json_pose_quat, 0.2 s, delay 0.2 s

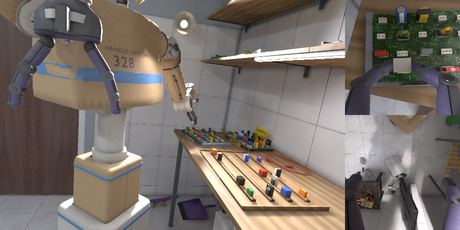R 241 -341 1139, 0 0 -100, 76 64 0, 126, tips 0 -74 146, 0 74 147. L 15 730 906, 31 41 -86, 80 -60 0, 21, tips 0 19 145, 0 -19 146. Base. Camera 546 -554 1204, -47 86 -19, 86 49 11
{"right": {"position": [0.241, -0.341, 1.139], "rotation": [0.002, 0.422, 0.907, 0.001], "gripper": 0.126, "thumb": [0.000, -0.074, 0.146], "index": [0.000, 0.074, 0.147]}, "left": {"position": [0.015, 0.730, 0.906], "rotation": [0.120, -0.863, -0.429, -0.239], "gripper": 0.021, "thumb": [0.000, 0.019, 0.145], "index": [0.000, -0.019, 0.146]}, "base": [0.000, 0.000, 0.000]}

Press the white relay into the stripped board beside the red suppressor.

{"right": {"position": [0.240, -0.341, 1.139], "rotation": [0.001, 0.422, 0.907, 0.001]}, "left": {"position": [0.028, 0.745, 0.899], "gripper": 0.006, "thumb": [0.000, -0.010, 0.130], "index": [0.000, 0.023, 0.121]}}
